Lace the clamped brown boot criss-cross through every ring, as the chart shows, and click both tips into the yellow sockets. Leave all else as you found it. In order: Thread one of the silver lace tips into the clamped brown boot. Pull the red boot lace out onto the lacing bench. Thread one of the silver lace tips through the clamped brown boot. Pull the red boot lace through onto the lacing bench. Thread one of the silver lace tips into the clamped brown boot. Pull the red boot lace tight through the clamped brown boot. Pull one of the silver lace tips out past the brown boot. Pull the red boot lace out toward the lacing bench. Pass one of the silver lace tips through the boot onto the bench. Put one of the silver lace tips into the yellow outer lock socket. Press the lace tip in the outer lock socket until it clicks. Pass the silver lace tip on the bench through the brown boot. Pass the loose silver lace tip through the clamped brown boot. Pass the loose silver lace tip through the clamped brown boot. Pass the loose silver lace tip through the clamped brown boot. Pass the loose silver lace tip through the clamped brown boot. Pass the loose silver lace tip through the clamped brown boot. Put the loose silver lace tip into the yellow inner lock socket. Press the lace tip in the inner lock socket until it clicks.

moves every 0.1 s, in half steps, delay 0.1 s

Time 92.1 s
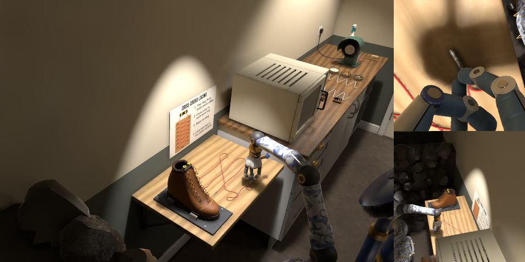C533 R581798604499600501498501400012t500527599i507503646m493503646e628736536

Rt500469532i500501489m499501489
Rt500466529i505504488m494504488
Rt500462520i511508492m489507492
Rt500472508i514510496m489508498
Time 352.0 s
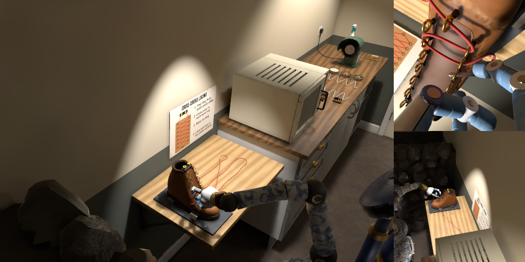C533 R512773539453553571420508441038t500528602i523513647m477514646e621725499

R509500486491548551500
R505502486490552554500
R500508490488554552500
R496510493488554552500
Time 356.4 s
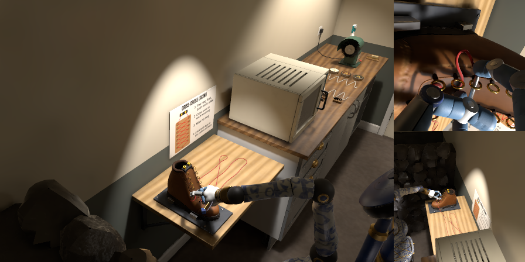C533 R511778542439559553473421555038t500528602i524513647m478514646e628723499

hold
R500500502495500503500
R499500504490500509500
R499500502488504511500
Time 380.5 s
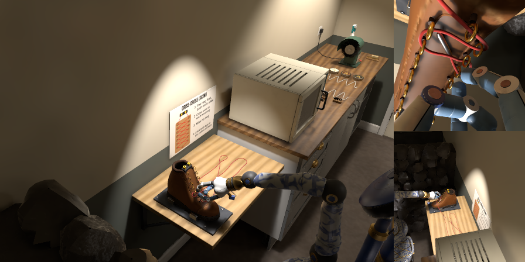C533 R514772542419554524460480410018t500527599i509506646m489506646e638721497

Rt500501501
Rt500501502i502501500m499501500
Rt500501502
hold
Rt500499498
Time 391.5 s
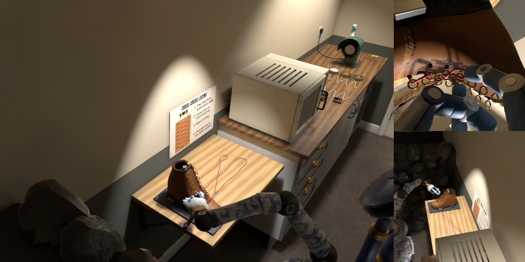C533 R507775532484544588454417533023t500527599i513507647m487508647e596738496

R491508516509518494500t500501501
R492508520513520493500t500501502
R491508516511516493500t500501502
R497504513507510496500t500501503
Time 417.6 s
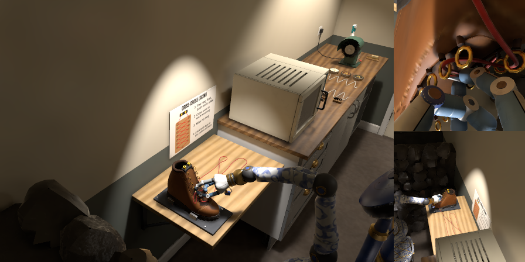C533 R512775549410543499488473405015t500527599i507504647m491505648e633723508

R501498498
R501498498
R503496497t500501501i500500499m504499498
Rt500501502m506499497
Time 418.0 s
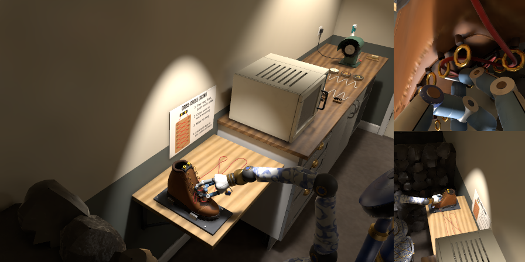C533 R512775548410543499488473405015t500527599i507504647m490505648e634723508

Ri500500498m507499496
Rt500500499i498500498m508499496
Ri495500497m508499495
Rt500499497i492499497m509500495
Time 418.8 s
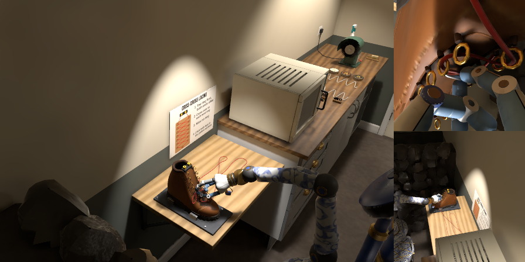C533 R512774548410543499488473405014t500527599i509505648m494505646e634723507

Rt500501502i488501496m507498499
Ri488500495m507497498
hold
hold
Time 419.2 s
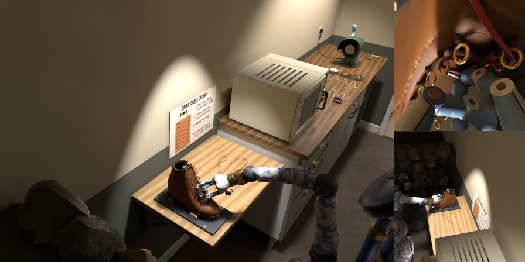C533 R512774548410543499488473405014t500528601i506507648m493505648e634723507

hold
hold
Rt500499498i505503500m495503500
hold
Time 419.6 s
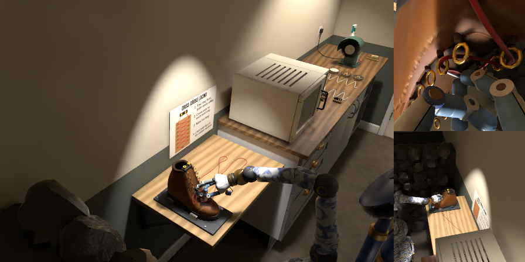C533 R512774548410543499488473405014t500528601i506507648m493504648e634723507

Rt500500499i505503500m495503500
Rt500500501i506504501
Rm500500501
Rt500501502i504504502m501499500
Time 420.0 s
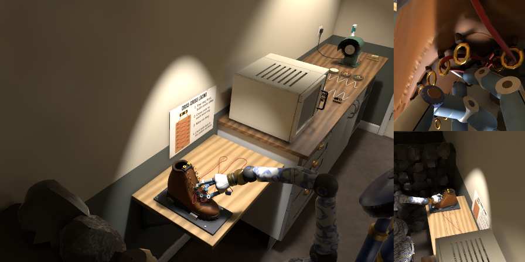C533 R512774548410543500487473405021t500528600i510509647m488507648e634723507

Ri501502502m502499500
Rt500500498i497501501
Rt500499498i495499500
Ri494499500
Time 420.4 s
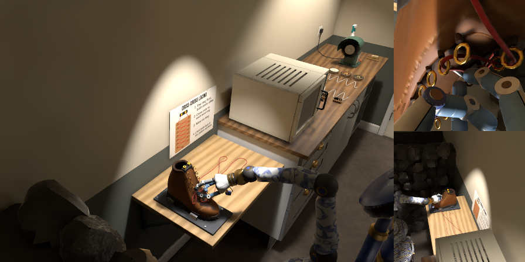C533 R512774548410543500487473405019t500528600i509509648m490506649e634723507

Ri495500500
Ri497501501
Ri501503500
Rt500500501i504505500
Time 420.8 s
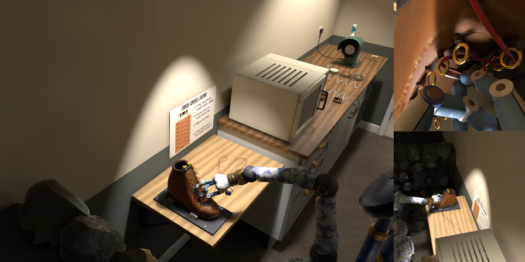C533 R512774548410543499488473405016t500527599i505507648m490506649e634723507

Rt500501501i505505500
Rt500501502i505505501
Ri505504503
Rt500499498i501502502
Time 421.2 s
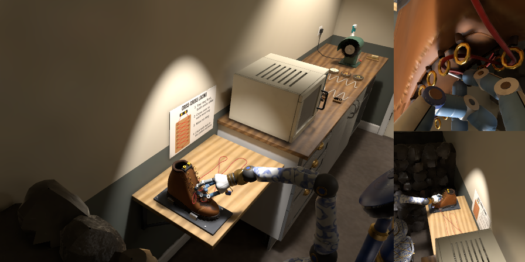C533 R512774548410543500487473405019t500528601i508509647m490506649e634723507

Rt500499498i497499501
Rt500499498i495498500
Ri494498499
Ri495499500
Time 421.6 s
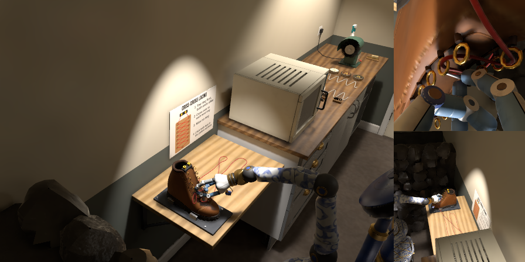C533 R512774548410543499488473405016t500527599i506507648m490506649e634723507

Ri498501500
Rt500501501i500502500
Rt500501502i502504500m501500500
Rt500501502i504505500
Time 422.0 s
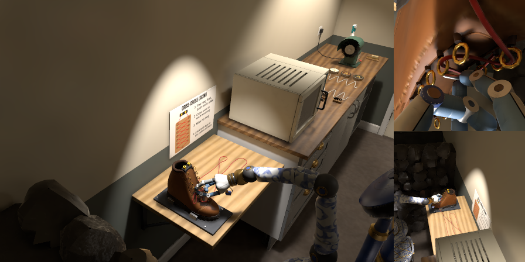C533 R512774548410543499488473405016t500528599i505507649m490506649e634723507

Ri504505500m502499500
Rt500499498i505505500
Ri505505501m501499499
R500500500i505504503
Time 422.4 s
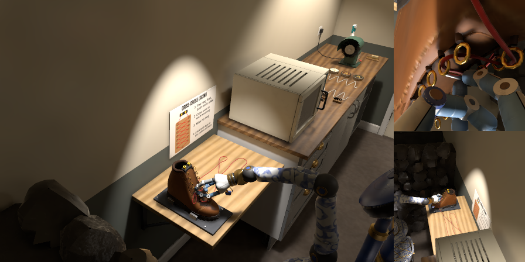C533 R512774548410543500487473405018t500528600i507509647m491506649e634723507

R502500501i500501502m499500500
Ri495498500
Rt500500501i495497500
Ri495497499
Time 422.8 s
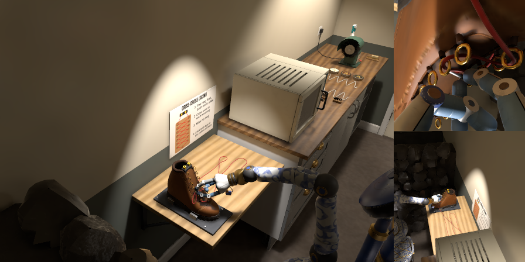C533 R513774548410543499488473405017t500527598i507509648m491506648e634723507

Rt500501502i498498500
Rt500501502i500499500m500501500
Ri502500500
R502500500t500500499i503501500
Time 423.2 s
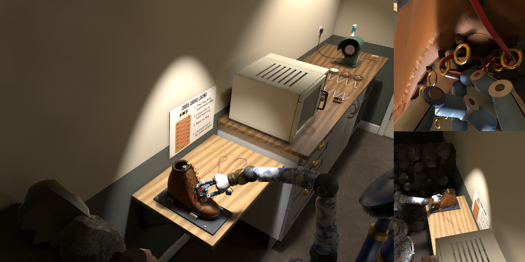C533 R513774548410543499488473405017t500528601i505507649m490506649e634723507

R502498500t500499498i504502500
R502498500t500499498i503501500
Ri502500499m499500499
Ri502499499m498500499
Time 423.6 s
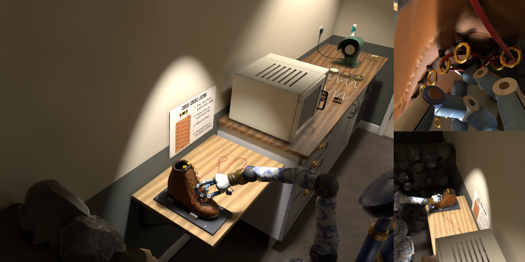C533 R513774548410543500488473405018t500527599i509509649m490507649e634722507

Ri502499499
Rt500501501i502499499m499500499
Rt500501502m499500499
R501498498
hold
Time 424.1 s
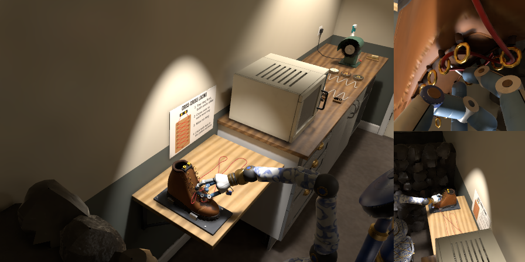C533 R513774548410543499488473405020t500528600i511507647m489506647e634722507

Rt500499499i501500500
Rt500499498
hold
Ri502501500m498501500
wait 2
Rt500501501
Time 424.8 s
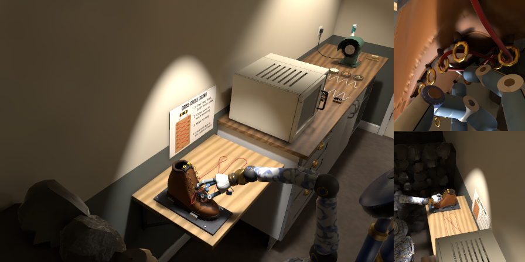C533 R513774548410543499488473405022t500527599i513508647m487507647e635722506

Rt500501502
Rt500501502
Rt500501503
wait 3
R503502497
R505506497
R502506500
R497504503
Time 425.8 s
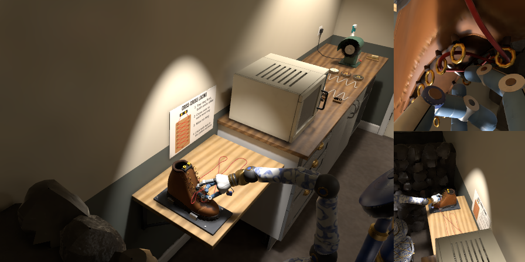C533 R514775548410543499487473405024t500529603i513508647m486507647e635722506

R495500503
hold
R497498503
R494498501
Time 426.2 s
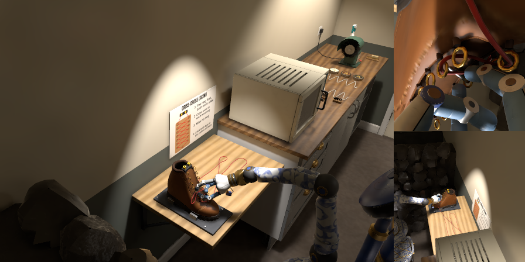C533 R513775548410543499488473405024t500529603i513508647m486507647e634722507

R494498501
R496500501
R499500502
hold
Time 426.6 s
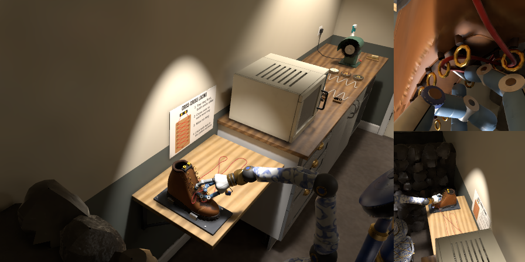C533 R512775548410543499488473405024t500529603i513508647m486507647e634723508

hold
hold
R500500500500500498500
R498502500
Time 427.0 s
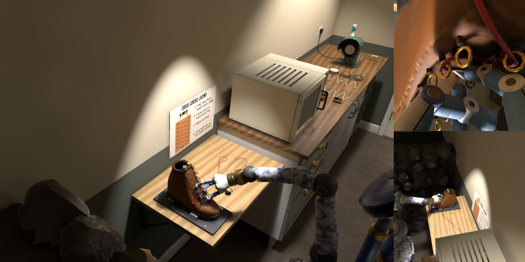C533 R512775549410543499487473405024t500529603i513508647m486507647e634723508

hold
R500502498
R500502498
hold
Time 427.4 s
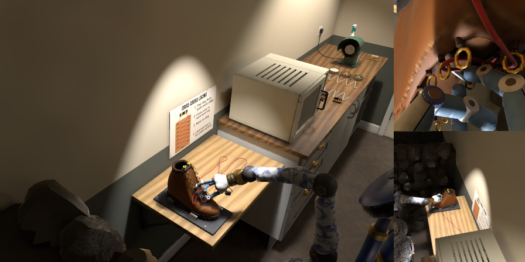C533 R512775549410544499487473405023t500529603i513507646m486507647e634723508

R498502500
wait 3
Rt500499499
hold
hold
Rt500500501
R496502501
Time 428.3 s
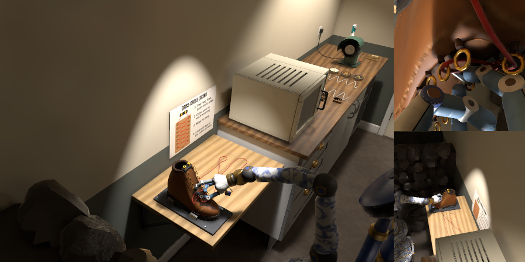C533 R512775549410544499487473405022t500528602i512507646m486507647e633723508

hold
Rt500500499
Rt500500498i503501502
Ri505502502
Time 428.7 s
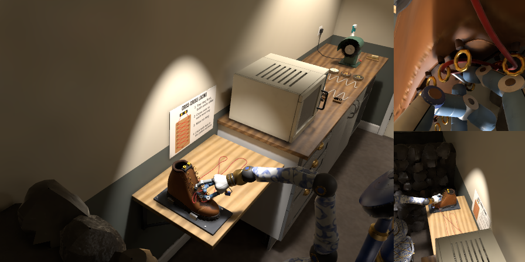C533 R512776549410544499487473405022t500528603i512507646m486507647e633723508

Ri506503503
Rt500500501i508503503
Ri509504504m503498500
Ri510504504
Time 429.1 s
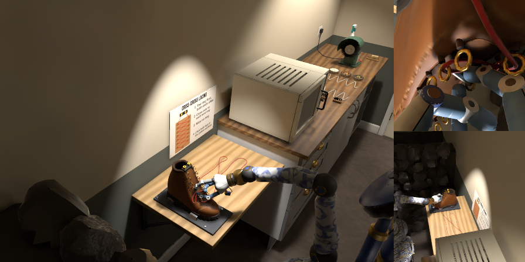C533 R512775549410544499487473405023t500528601i512507646m487507647e633723508

hold
Rt500500499i510504504
Rt500500498i511504504m501500500
hold
Ri512504504
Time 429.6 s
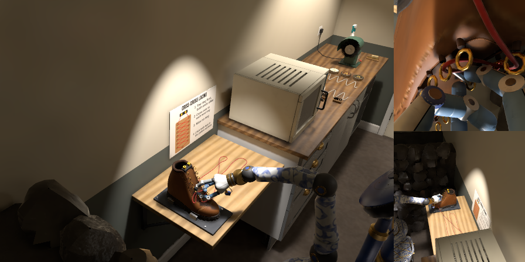C533 R512775549410544499487473405021t500528601i513508647m489506647e633723508

Rt500500501
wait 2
R496502499497500497500t500499498
R496502499494500491500
R496504499493500489500t500499498
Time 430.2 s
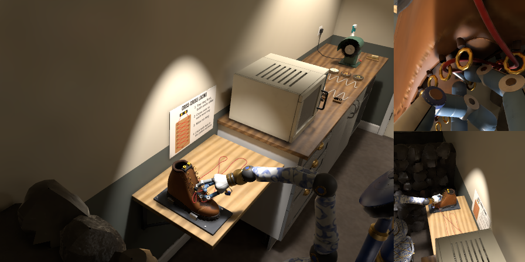C533 R512775549410544499487472405021t500528601i514508647m490506647e633723508

R496504499493500489500
hold
Ri510504503
Rt500501501i508503503m500498500
